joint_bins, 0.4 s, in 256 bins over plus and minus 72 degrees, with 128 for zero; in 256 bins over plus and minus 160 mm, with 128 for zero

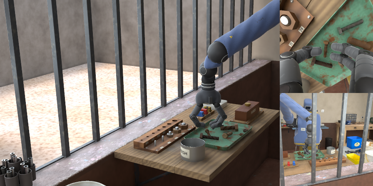R joints 130 3 -130 100 -47 34 -52, 731 99 36, 0 0 -100, -53 -85 0, 22, tips 0 -23 158, 15 21 160, -15 21 160. Torso joints 511. Base. Camera -481 1350 684, 78 -57 -27, -60 -80 -4

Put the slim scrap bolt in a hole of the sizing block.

124 129 129 128 126 124 128 36 128 128 128 128 128 128 128 128 128 128 128 128 128
